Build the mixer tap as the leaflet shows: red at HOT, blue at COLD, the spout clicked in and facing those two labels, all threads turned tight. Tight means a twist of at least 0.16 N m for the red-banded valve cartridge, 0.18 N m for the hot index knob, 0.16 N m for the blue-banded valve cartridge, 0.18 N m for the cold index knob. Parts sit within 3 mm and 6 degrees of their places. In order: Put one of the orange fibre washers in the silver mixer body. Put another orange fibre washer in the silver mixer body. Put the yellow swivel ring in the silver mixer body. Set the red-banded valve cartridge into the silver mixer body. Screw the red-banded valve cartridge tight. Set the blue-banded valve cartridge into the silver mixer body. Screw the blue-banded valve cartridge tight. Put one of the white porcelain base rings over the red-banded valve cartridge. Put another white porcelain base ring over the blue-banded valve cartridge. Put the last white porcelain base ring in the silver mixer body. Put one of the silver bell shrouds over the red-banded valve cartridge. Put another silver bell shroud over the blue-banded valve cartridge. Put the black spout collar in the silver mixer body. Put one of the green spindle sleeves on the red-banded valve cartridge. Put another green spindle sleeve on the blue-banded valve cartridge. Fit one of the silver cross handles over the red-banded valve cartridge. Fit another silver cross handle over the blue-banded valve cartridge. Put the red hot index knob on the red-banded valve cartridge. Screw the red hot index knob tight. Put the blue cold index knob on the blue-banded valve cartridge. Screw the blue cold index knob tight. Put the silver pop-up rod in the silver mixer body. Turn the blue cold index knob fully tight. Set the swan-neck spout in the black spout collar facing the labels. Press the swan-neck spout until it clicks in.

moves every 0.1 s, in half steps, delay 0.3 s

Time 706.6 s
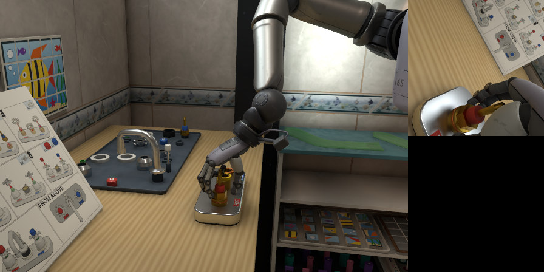C517 R511582435500600500404500472035t513517604i520564605m505564605r492534555e546482491

hold
R500498500500500500500
hold
hold
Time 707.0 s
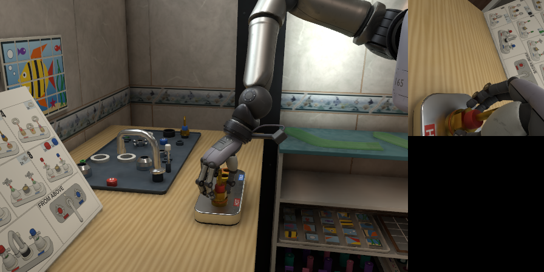C517 R510582434500600500415500447032t513518604i520562605m505562605r492534555e547481493

hold
Rt500506500i500495500m500496500
R504500497
Rt500506500i500495500m500496500
Rt500500499i500495500m500496500
Ri500496500m500496500
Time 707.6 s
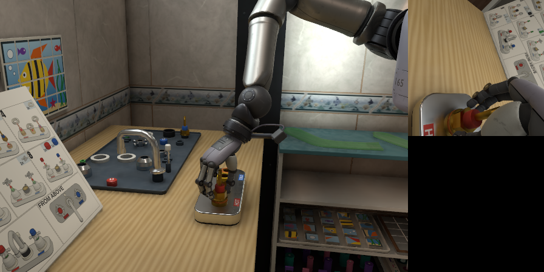C517 R510582435500600500415500447029t513519605i520560605m505561605r492534556e547481493

R502498498500506500500t500506499i500499500m500499500
R504498501500540500500t501515497i499497499m500497499r500500498
R507498503500580500500t502521494i499493498m500494497e493510473
R508498501500614500500t503521493i499492497m500492496r500500497
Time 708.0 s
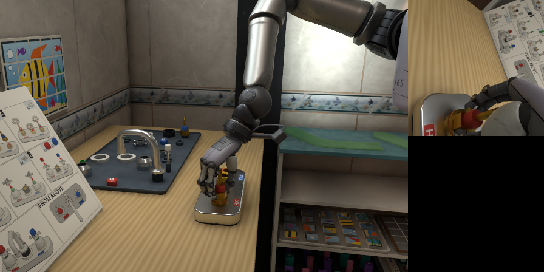C517 R510582434500600500415500447025t512519604i520556605m505557605r492534556e547481493

R508498499502628500500t504519494i499490497m500491497
R509498496502634500500i498489497r500500498
R511498494502634500500r500500498
R509498494502634500500r500500498
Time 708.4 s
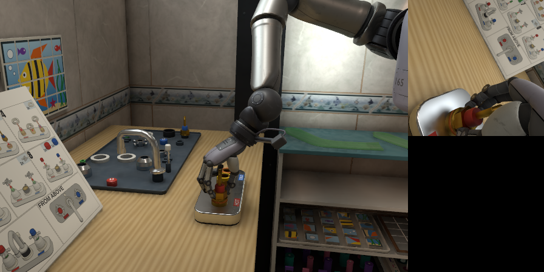C517 R511582435501600499401500486021t511524604i520557605m505557604r492534553e546482490

R505498495500628500500t503514496i498491498m500493498e495552440
R501498496500594500500t501504499i499497499m500498499r500500501
R498498498500550500500t500499500i500501500m500501500
R496498499500492500500t500498500i500502500m500502500
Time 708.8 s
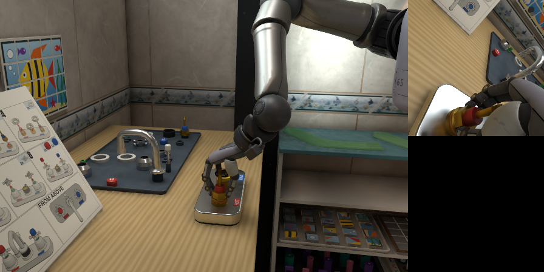C517 R511582435500600500417500555021t512524604i520557605m505557605r492534551e545487478

R496498499500452500500t500497500i500503500m500503500
R498498500500448500500t500496500i500504500m500504500
R500500500t501490500i500507500m500509500r500500502
Rm500506500
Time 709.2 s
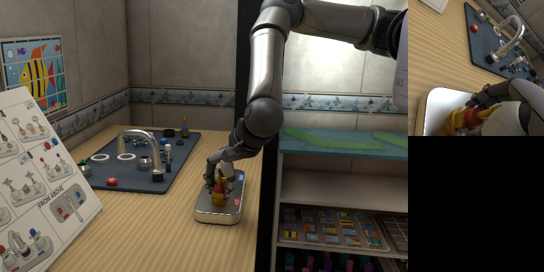C517 R511582434500600500433500574025t511522604i520559606m505559605r492534552e544492473

Rt501494500m500503500r500500503
R502498498500498500500t501498500
R502498500
hold
